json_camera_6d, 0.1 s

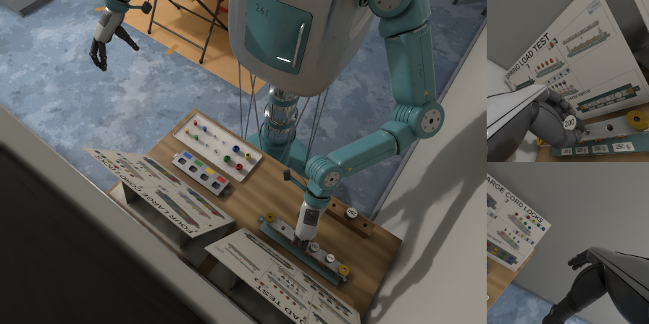R -376 -320 892, 1 47 88, -74 60 -31, 96, tips 15 -12 123, 21 106 124, 4 106 125. L 161 205 837, 2 47 88, 21 -86 46, 24, tips 15 -24 124, 24 -63 125, 6 -63 126. Base. Camera 974, -1 -47 -88
{"right": {"position": [-0.376, -0.320, 0.892], "rotation": [0.675, 0.647, -0.354, -0.738, 0.601, -0.308], "gripper": 0.096, "thumb": [0.015, -0.012, 0.123], "index": [0.021, 0.106, 0.124], "middle": [0.004, 0.106, 0.125]}, "left": {"position": [0.161, 0.205, 0.837], "rotation": [-0.977, -0.176, 0.119, 0.212, -0.865, 0.455], "gripper": 0.024, "thumb": [0.015, -0.024, 0.124], "index": [0.024, -0.063, 0.125], "middle": [0.006, -0.063, 0.126]}, "base": [0.000, 0.000, 0.000]}

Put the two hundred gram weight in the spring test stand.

{"right": {"position": [-0.376, -0.320, 0.892], "rotation": [0.677, 0.645, -0.354, -0.736, 0.602, -0.309], "gripper": 0.096, "thumb": [0.015, -0.012, 0.123], "index": [0.021, 0.106, 0.124], "middle": [0.004, 0.106, 0.125]}, "left": {"position": [0.162, 0.206, 0.841], "rotation": [-0.977, -0.176, 0.120, 0.212, -0.865, 0.455], "gripper": 0.009, "thumb": [0.015, -0.040, 0.120], "index": [0.023, -0.056, 0.123], "middle": [0.006, -0.054, 0.122]}, "base": [0.000, 0.000, 0.000]}
